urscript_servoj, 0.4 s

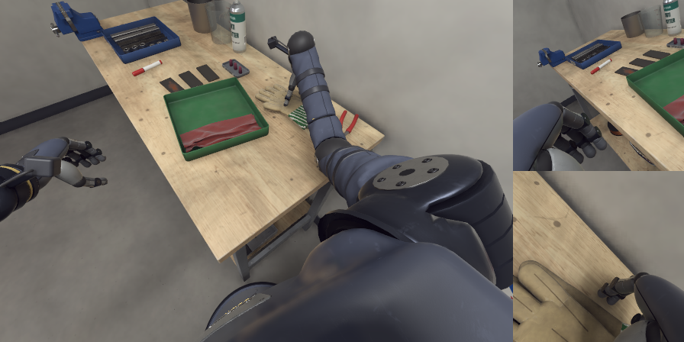R joints 36 30 14 75 -3 -100 49, 555 -559 27, 0 20 -98, 24 -95 -19, 96, tips 15 -12 123, 23 106 124, 6 106 125, -10 40 66, -21 39 60. L joints 101 49 -106 127 -138 47 -90, 509 61 158, 14 -36 -92, -94 25 -24, 36, tips 15 -21 124, 21 -73 126, 4 -73 125, -13 -73 122, -28 -75 109. Torso joints 727. Camera 107 -43 527, 45 -34 -82, -61 -80 0
servoj([0.6294, 0.5201, 0.2365, 1.3147, -0.0542, -1.7368, 0.8609]) # right
rq_move(0) # right
set_thumb([0.015, -0.012, 0.123]) # right
set_index([0.023, 0.106, 0.124]) # right
set_middle([0.006, 0.106, 0.125]) # right
set_ring([-0.010, 0.040, 0.066]) # right
set_little([-0.021, 0.039, 0.060]) # right
servoj([1.7659, 0.8553, -1.8585, 2.2087, -2.4154, 0.8166, -1.5751]) # left
rq_move(158) # left
set_thumb([0.015, -0.021, 0.124]) # left
set_index([0.021, -0.073, 0.126]) # left
set_middle([0.004, -0.073, 0.125]) # left
set_ring([-0.013, -0.073, 0.122]) # left
set_little([-0.028, -0.075, 0.109]) # left
set_torso([0.727])

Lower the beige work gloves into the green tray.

servoj([0.6364, 0.5209, 0.2358, 1.2976, -0.0529, -1.7278, 0.8597]) # right
rq_move(58) # right
set_thumb([0.015, 0.006, 0.124]) # right
set_index([0.023, 0.090, 0.125]) # right
set_middle([0.006, 0.093, 0.125]) # right
set_ring([-0.010, 0.040, 0.067]) # right
servoj([1.7658, 0.8534, -1.8586, 2.2067, -2.4146, 0.8165, -1.5753]) # left
